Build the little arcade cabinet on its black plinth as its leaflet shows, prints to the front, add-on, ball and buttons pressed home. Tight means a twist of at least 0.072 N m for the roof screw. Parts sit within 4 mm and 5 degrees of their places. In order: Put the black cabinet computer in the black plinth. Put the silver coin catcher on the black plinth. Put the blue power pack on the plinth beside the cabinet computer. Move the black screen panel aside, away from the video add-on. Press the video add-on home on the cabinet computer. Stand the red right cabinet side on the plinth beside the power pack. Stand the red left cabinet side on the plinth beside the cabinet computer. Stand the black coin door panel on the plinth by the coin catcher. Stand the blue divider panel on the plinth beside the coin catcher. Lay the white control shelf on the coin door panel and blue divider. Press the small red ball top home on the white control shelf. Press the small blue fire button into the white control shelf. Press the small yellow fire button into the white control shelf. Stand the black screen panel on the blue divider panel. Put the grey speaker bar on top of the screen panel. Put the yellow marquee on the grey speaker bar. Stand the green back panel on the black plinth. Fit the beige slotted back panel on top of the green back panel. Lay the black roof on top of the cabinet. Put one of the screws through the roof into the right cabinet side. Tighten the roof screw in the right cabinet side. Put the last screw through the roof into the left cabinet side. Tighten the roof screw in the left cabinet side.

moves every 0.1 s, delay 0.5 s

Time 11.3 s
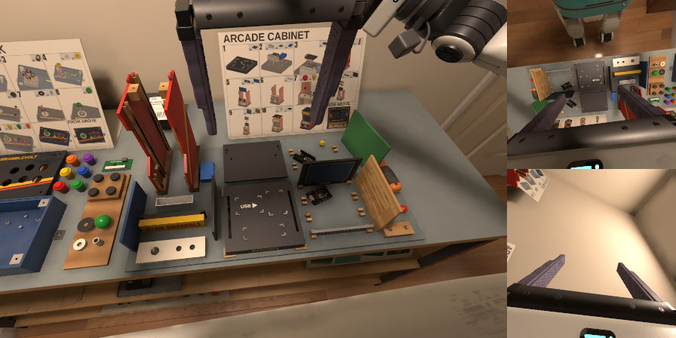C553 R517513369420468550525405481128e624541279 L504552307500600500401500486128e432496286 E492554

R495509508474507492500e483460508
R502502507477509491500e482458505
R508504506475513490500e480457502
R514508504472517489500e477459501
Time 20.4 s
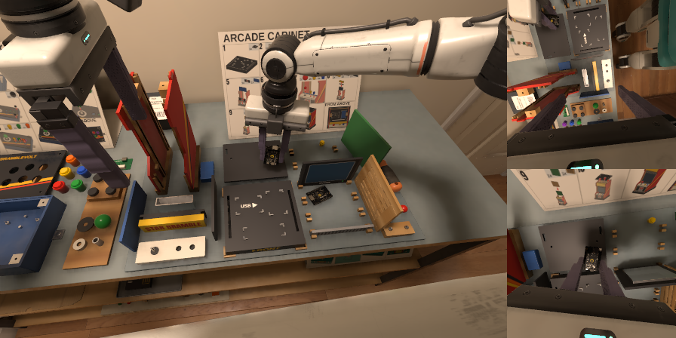C553 R510617344500600500597500478038e576529311 L452566310500600500510500401128e390499267 E492554

R487499471500533500500
R488499469499533500500e493491500
R490499470499531500500e492491500
R493505476499524500500e491494500
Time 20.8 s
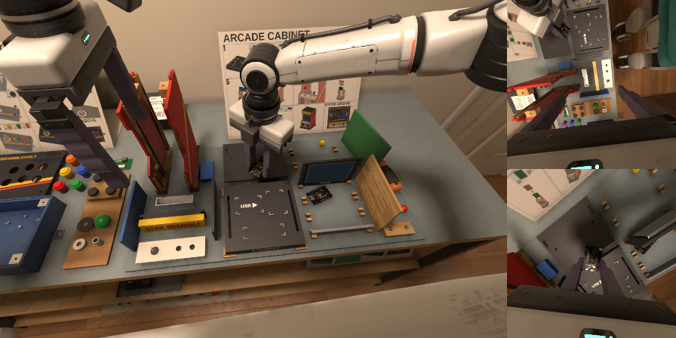C553 R502616334499600500575500434038e571526312 L452566310500600500510500401128e390499267 E492554

R495511481499515500500e480475497
R495511485499508500500e466452491
R499505494500506500500e460445484
R502501501500504500500e474465487
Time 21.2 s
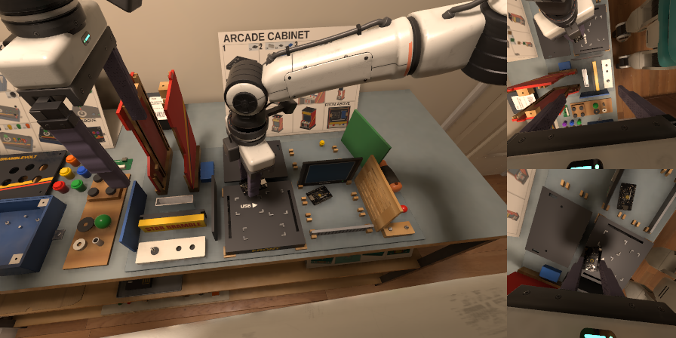C553 R497616321500600500534500406038e568524312 L452566310500600500510500401128e390499267 E492554

Re492488495
R501500501
R500500500501500500500
R500500500
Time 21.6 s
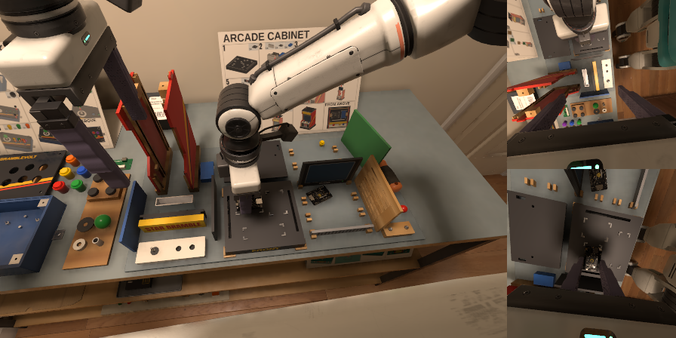C553 R494620313500600499514499401038e558512310 L452566310500600500510500401128e390499267 E492554

hold
hold
hold
hold
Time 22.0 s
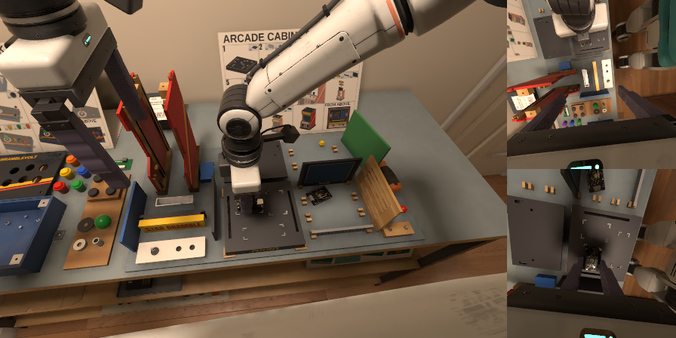C553 R495620314500600499511499401038e552504307 L452567310500600500510500401128e390499267 E492554

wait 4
R499503501500501499500
R498506502
R499508501
R500508501
R500507500
R500506500
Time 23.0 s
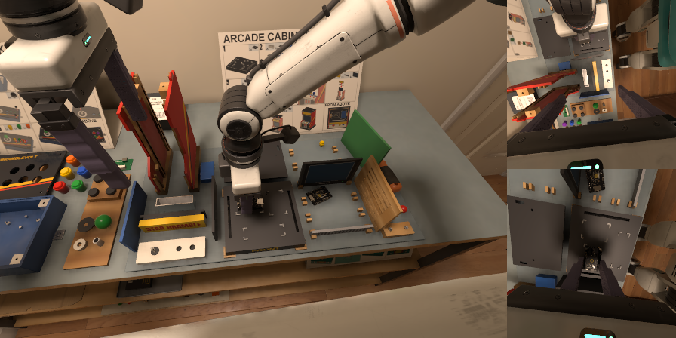C553 R495620314500600500511500401038e552503307 L452567310500600500510500401128e390499267 E492554

R500506500
R500505500
R500503500
hold
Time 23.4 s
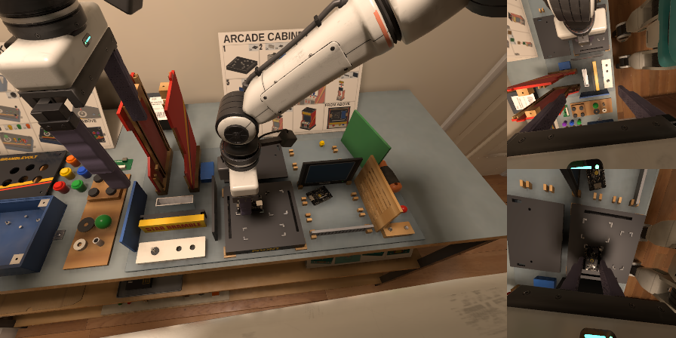C553 R495623315501600500511500401038e550506307 L452567310500600500510500401128e390499267 E492554

hold
R500503500500500500510
R500503500500500500508
hold
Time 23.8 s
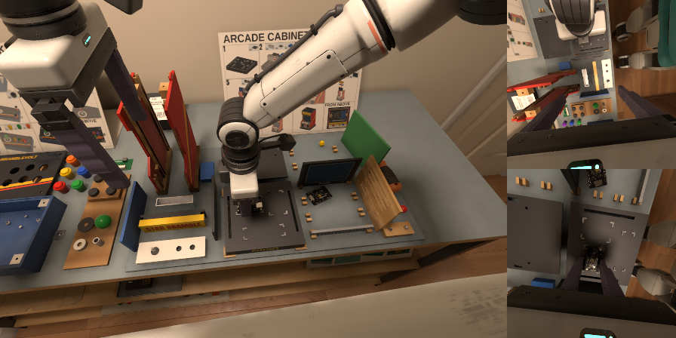C553 R494625315500600500511500401038e549507308 L452567310500600500510500401128e390499267 E492554

hold
R500500500
hold
R501488500
R502469502500498499500
R505462505500490500500
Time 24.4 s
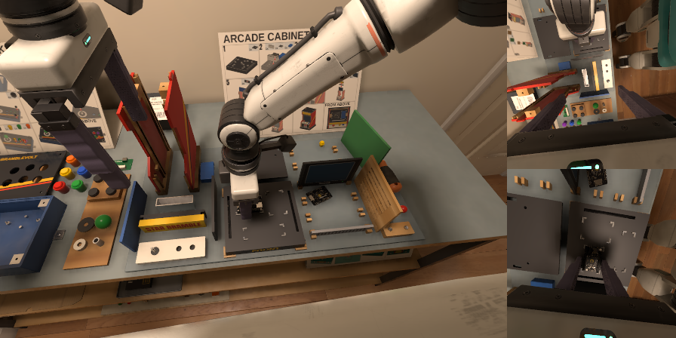C553 R495626315500600500510500401048e549507308 L452567310500600500510500401128e390499267 E492554

R511472510500478500500
R517482514499469500500 L500511502
R518486516499466499500e524501500 L500530505
R517487516500466499500e522501499 L499544506
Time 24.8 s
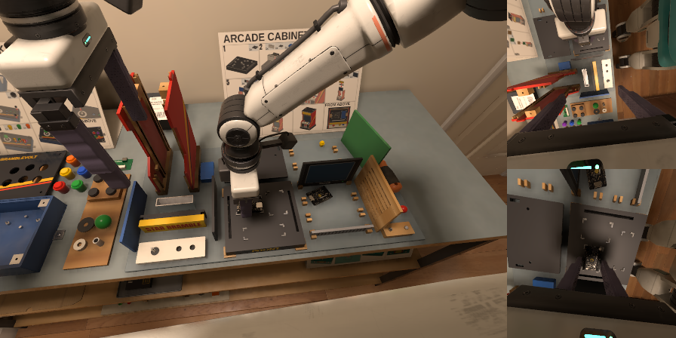C553 R495622315501600500511500401046e550506308 L452567310500600500510500401128e390499267 E492554

R517487515500466500500e523502499 L499547506
R518487515500466500500e523503499 L499547507500500500460
R519487516500466500500e521503498 L500547507501500500460
R518488516500466499500 L499546507501500500460
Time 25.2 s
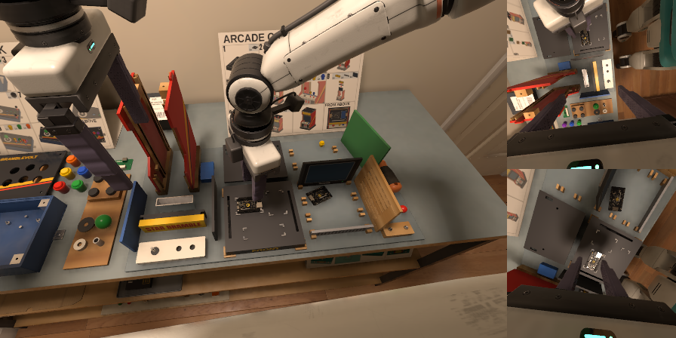C553 R500610320500600500545500411046e560502307 L452570310500600500510500401128e390500267 E492554

R517488516500466499500 L499546507
R518490515500466499500 L499544507e505518510
R518492515500466500500 L499538506500500500460
R518494516500466500500 L500529504501500500460
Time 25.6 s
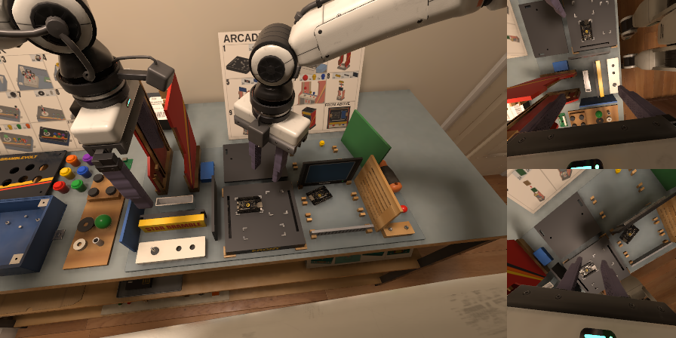C553 R508604326500600501584500445046e571502306 L451591313500600499510499401128e390508272 E492554

R518496516500466500500e512505498 L500520503501500500461
R518499515500466499500 L499511502
R518500516500466499500 L500504501
R518501516500466500500
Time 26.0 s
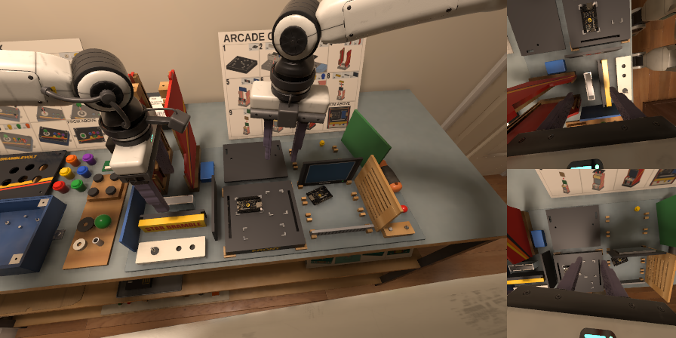C553 R516599333500600501600500494046e579504305 L451611316500600500510500401078e392517277 E492554

R518501515500466500500e509507499
R518502515500466500500e507506499
R517502515500466500500e507507499
R518502516500466499500
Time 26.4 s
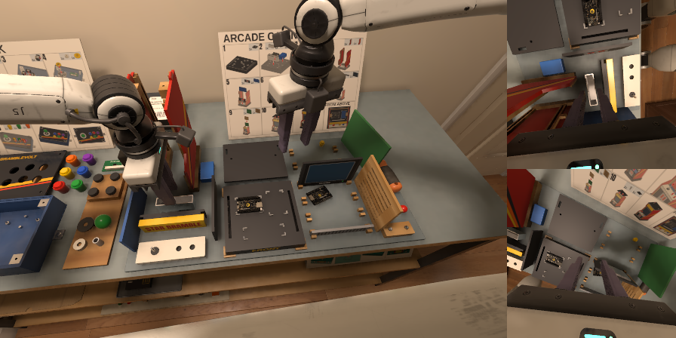C553 R524598340500600500589500545046e586507304 L451618317500600500510500401028e394522279 E492554

R518501516501466499500
R517501514500468500500
R515501513500472500500
R511501510500478500500e502501499
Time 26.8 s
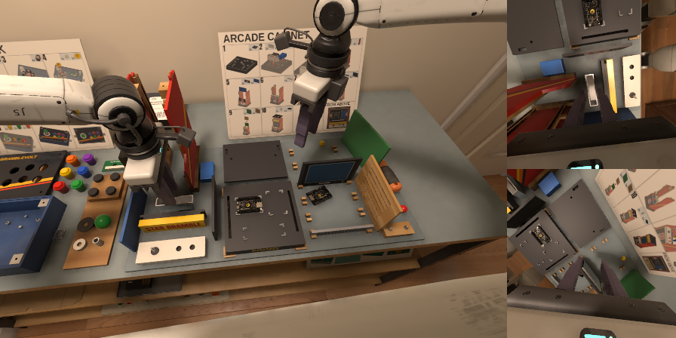C553 R532599347500600500555500583046e590511304 L451618317500600500510500401028e394522279 E492554

R507501507500485500500
R504500504501492500500
R502500501
R501500500500499500500
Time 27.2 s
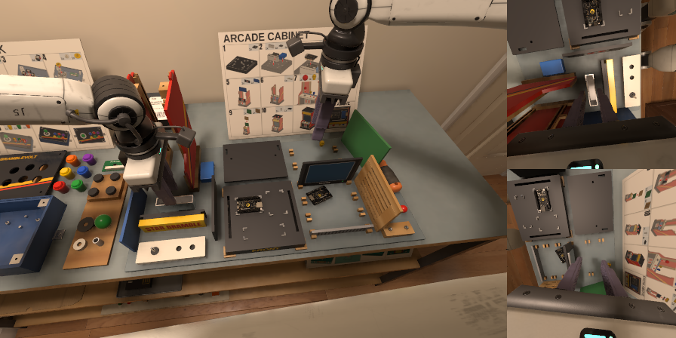C553 R539599354500600499509501600046e593515304 L451618317500600500510500401028e393522279 E492554

R500500500
hold
L500506499
L501517499
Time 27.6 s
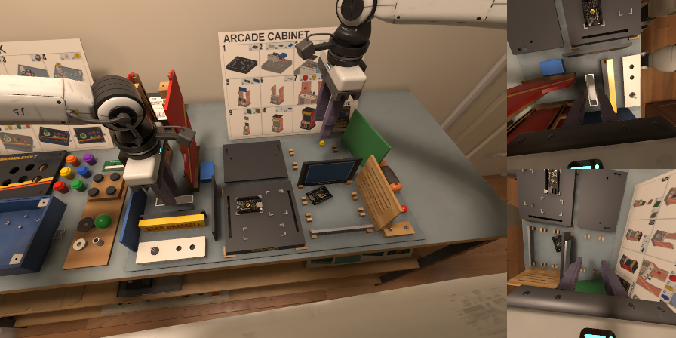C553 R542599356500600500490500599046e594516304 L451618317500600500510500401028e394522279 E492554

L501523500
L500522500
L500517500
L500511500
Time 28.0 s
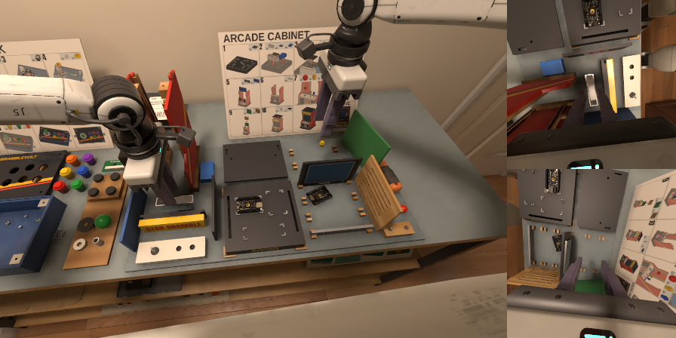C553 R542599356500600500489500599046e594516304 L451619317500600500510500401028e394522279 E492554

L500506500
hold
L500500500
L500499500500500500471
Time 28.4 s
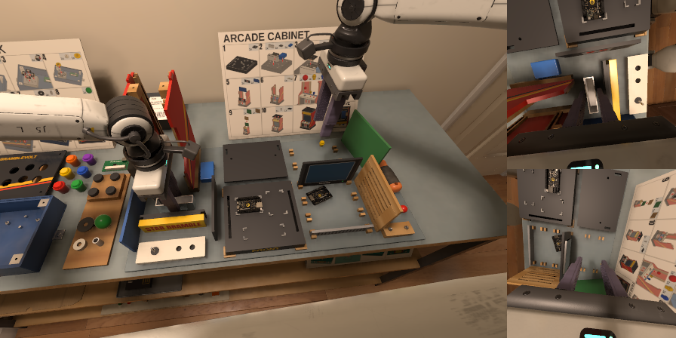C553 R542599356500600500489500599046e594516304 L451628317499600500510500401028e395526280 E492554

hold
hold
hold
hold
hold
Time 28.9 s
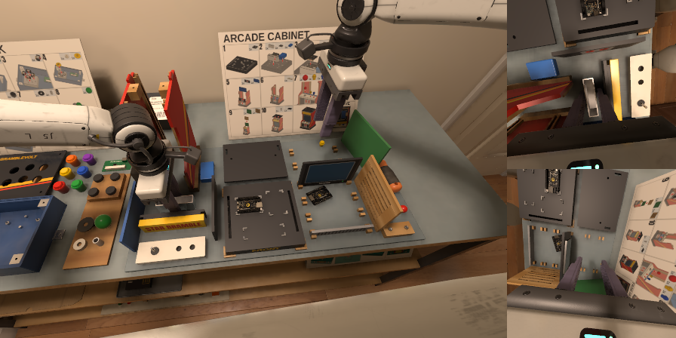C553 R542599356500600500489500599046e594516304 L451630317500600500510500401028e395528281 E492554

L501478499
L503458496e494476493
L511457486e497474494
L520468475e502481498
L528478468e508485503
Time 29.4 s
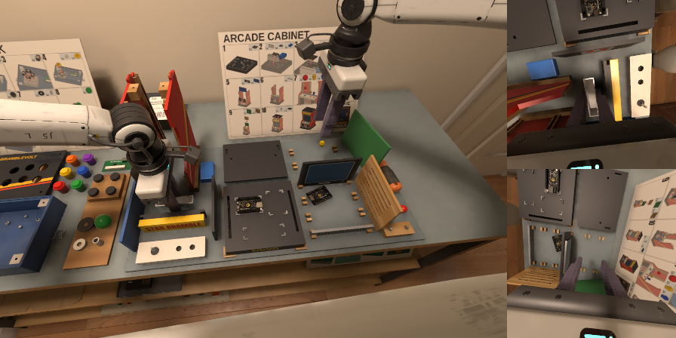C553 R542599356500600500489500599046e594516304 L451630317500600500510500401021e395528281 E492554

L534484466e515487508
L539491469e524492514
L544497474e533496519
L548500481e539499521
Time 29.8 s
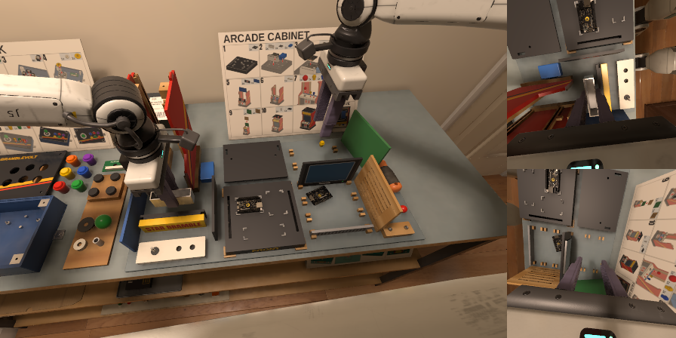C553 R542599356500600500489500599046e594516304 L455615313500600501510501401021e394520279 E492554

L550501488e544501520
L551504496
L549510502
L541516507
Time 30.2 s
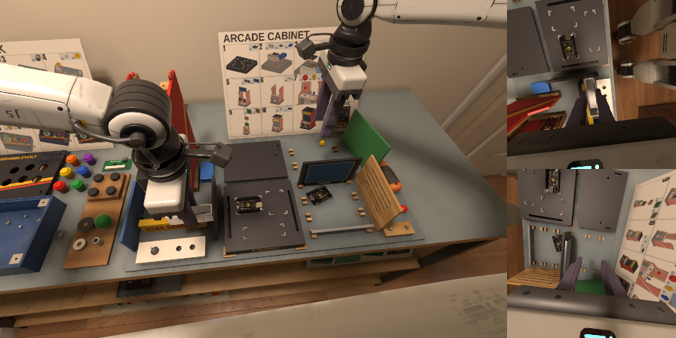C553 R542599356500600500489500599046e594516304 L470609299499600500510500401021e400515282 E492554

L532519508
L521516507
L513511505
L506506503
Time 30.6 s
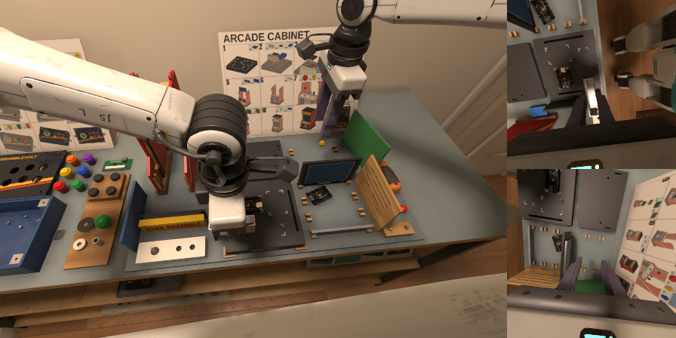C553 R542599356500600500489500599046e594516304 L492610295499600500510500401021e420515291 E492554

hold
hold
L500499500
hold
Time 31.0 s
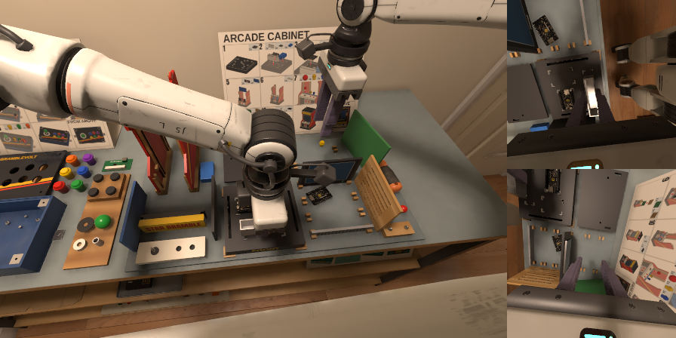C553 R542599356500600500489500599046e594516304 L505617297499600499510500401021e435522295 E492554

hold
hold
hold
hold
hold
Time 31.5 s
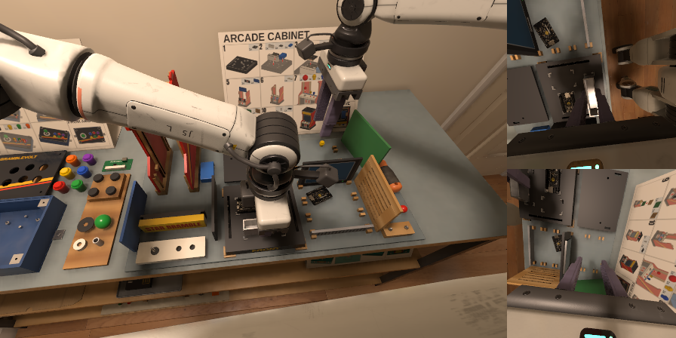C553 R542599356500600500489500599046e594516304 L506618298500600500510500401021e436523295 E492554

hold
L500506500
L501511500
L501510499
L500507500
L500506500
L500505500
L500503500
hold
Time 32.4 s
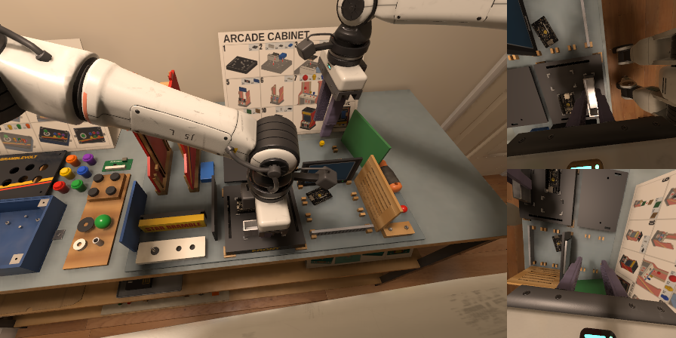C553 R542599356500600500489500599046e594516304 L506621298500600500510500401021e437524296 E492554

hold
L500502500500499499510
L500502500500499499508
L500502500500500500500
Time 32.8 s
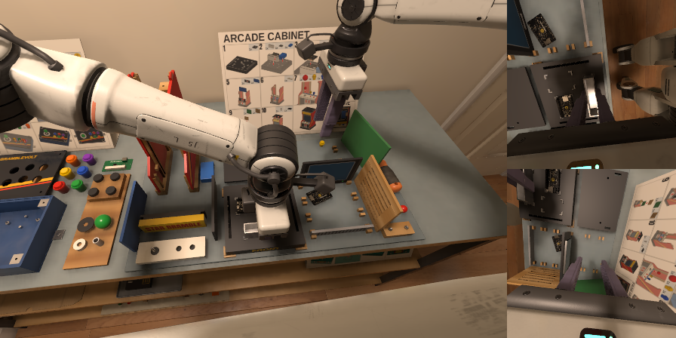C553 R542599356500600500489500599046e594516304 L506623298500600500510500401021e437526296 E492554

hold
hold
hold
L499488500
L499468500
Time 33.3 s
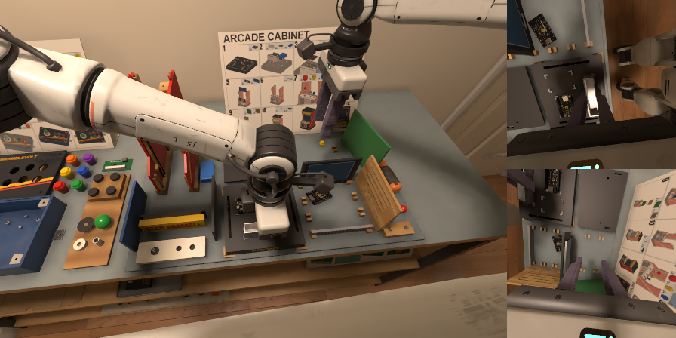C553 R542599356500600500489500599046e594516304 L506623298500600500511500401021e437526296 E492554

L493460501500496500500
L483467503500488500500
R488500498 L472479505500480500500e473482493
R468499495500500501500 L462488506499473500500e466484490
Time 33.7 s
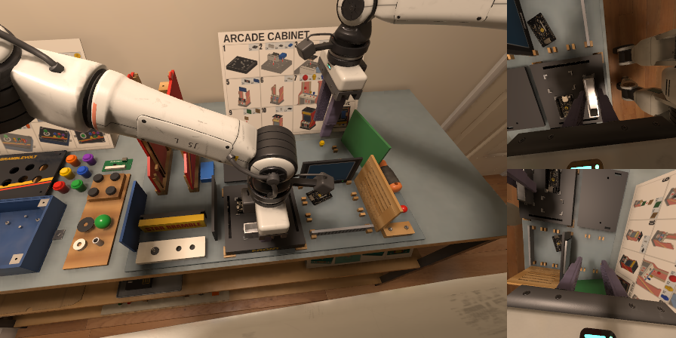C553 R542599356500600500489500599046e594516304 L506624298500600500511500401029e437526296 E492554

R454499492500500502500 L457493507499470500500e462489488
R450499492500500503500 L456494507500469500500
R450498492500500503534 L456495507500469501500
R451499492500500503500 L456495507499470501500
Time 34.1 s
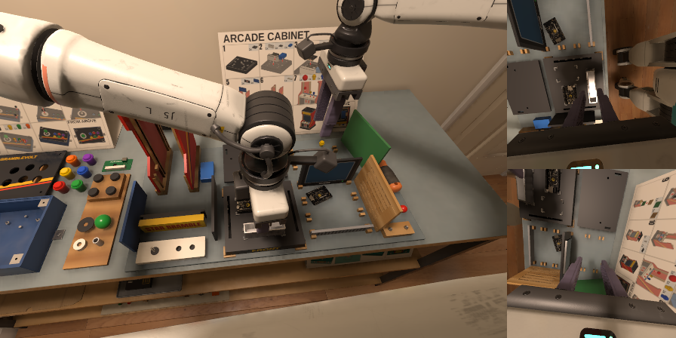C553 R542599356500600500489500599046e594516304 L502610299500600500519500402029e431518294 E492554

R451499491500500503500e468501508 L456494507499470500500
R451499492500500503500e467500506 L456494507500469500500
R451498492500500503500e466499504 L456494507500469501500
R451499492500500503500 L456494507500470501500
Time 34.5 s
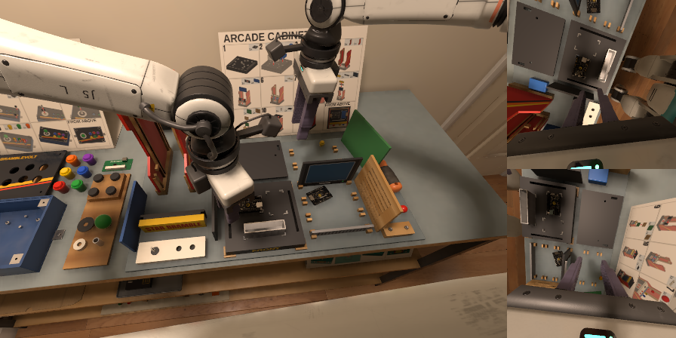C553 R525599353497600500489500599046e584516307 L485605301501600500559500419029e415512289 E492554

R451499492500500503500 L459495507500472501500
R451499491499500503500 L464496507499475501500
R454499492500500503500e465505498 L472497505499480500500
R460501493500500503500e470503496 L481497503500487500500
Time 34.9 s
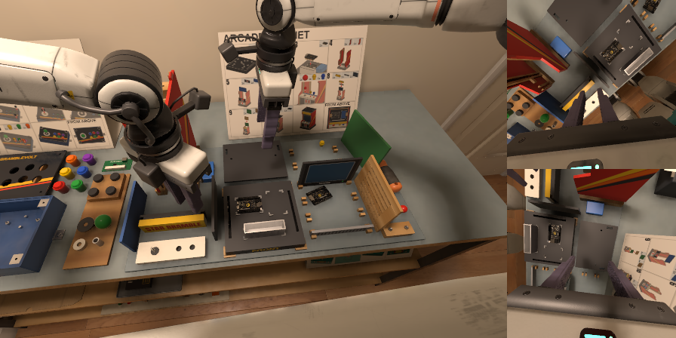C553 R503598350493600499489500599080e570517311 L465603305501600500589499455029e398511279 E492554

R469502495 L490498501500493501500
R479501497 L496499501500497501500
R488501499501500501500
hold
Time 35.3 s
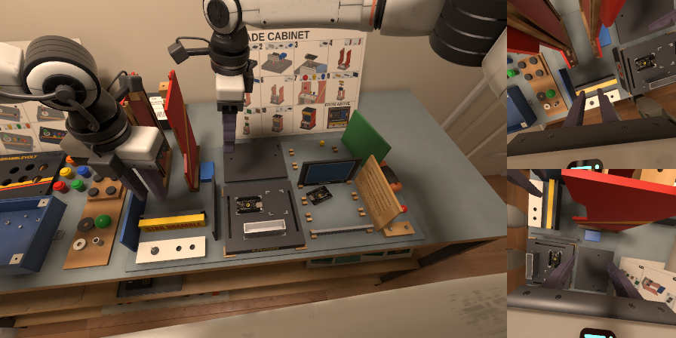C553 R481598346490599498489501599080e554519311 L447601308501600500600499497029e386511269 E492554

R500500499500500501500
hold
hold
R500516501
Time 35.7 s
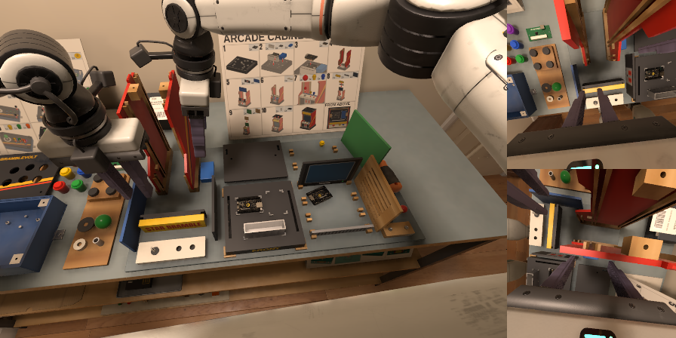C553 R467598343487599498489501599080e542521310 L442600308501600500599499511029e383511266 E492554

R500532501
R500538500
R500536500e496517500
R500534501e494515499
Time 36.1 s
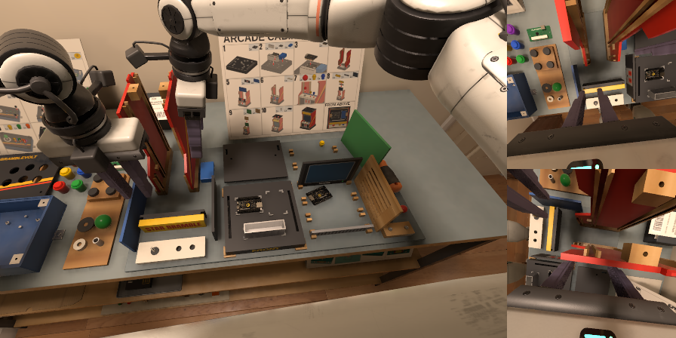C553 R466598343486599498489500599080e542521310 L442600309501600500599499511029e383511266 E492554

R499531501500499500500 Le501497500
R500529500
R501526500501500500500
R500518500
